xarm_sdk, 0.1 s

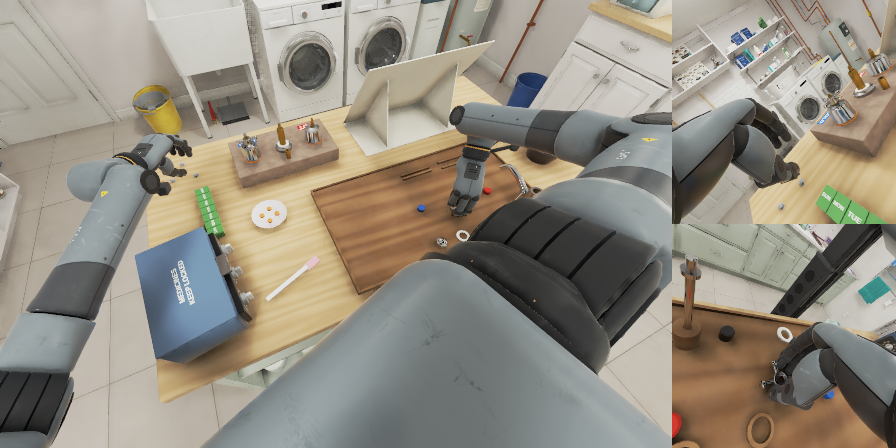R 231 -608 30, 1 0 -100, -53 85 -1, 26, tips 17 24 124, 25 66 125, 6 67 125, -13 40 66. L 744 -79 148, 33 -33 -88, -62 63 -47, 32, tips 17 -23 124, 26 -71 125, 6 -71 124, -15 -71 121. Base. Head -40 57. Camera 104 -45 635, 42 -36 -83, -65 -76 0
right.set_servo_cartesian([230.7, -608.0, 29.7, -179.5, 0.3, -148.1])
right.set_gripper_position(230)
right.move_thumb(16.7, 23.9, 124.5)
right.move_index(25.2, 66.2, 125.4)
right.move_middle(5.6, 66.7, 125.3)
right.move_ring(-13.1, 40.0, 66.4)
left.set_servo_cartesian([744.1, -78.9, 148.1, -152.2, 0.2, -135.5])
left.set_gripper_position(279)
left.move_thumb(17.1, -22.7, 123.8)
left.move_index(25.7, -70.8, 124.7)
left.move_middle(5.6, -70.7, 124.4)
left.move_ring(-14.7, -71.1, 121.1)
base.move(0.0, 0.0, 0.0)
head.move(-40.3, 56.6)

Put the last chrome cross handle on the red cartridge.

right.set_servo_cartesian([230.9, -608.5, 28.9, -179.6, 0.3, -148.2])
right.set_gripper_position(79)
right.move_thumb(19.8, 50.7, 115.0)
right.move_index(24.2, 56.2, 121.4)
right.move_middle(5.6, 56.6, 119.9)
right.move_ring(-13.1, 40.0, 63.8)
left.set_servo_cartesian([744.3, -79.4, 147.8, -152.3, 0.2, -135.5])
left.set_gripper_position(281)
left.move_thumb(17.2, -22.4, 123.9)
left.move_index(25.5, -70.9, 124.7)
left.move_middle(5.6, -70.1, 124.6)
left.move_ring(-15.1, -71.0, 121.2)
